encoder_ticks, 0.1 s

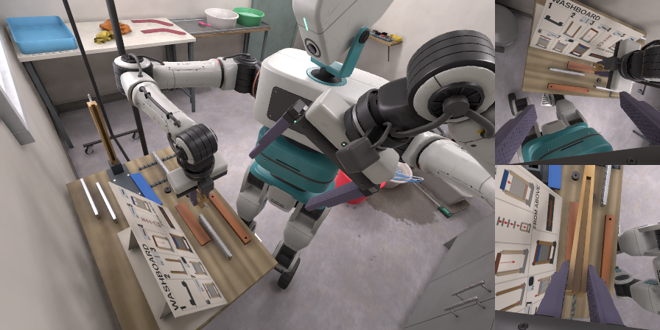R joints 95 35 -91 110 102 -101 8, 366 -158 288, -19 -15 -97, -91 39 12, 25. L joints 112 35 -71 97 127 -94 77, 375 49 530, -9 -43 -90, 5 -90 42, 128. Torso joints 391. Base. Camera 668 104 832, -65 -29 -71, -52 84 13
3127,2447,1011,3295,3213,895,2136,25,3318,2445,1237,3153,3489,975,2919,128,391,0,0,2048

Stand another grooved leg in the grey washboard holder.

3127,2445,1010,3294,3215,892,2136,0,3318,2447,1237,3155,3490,975,2920,128,391,11,-1,1979
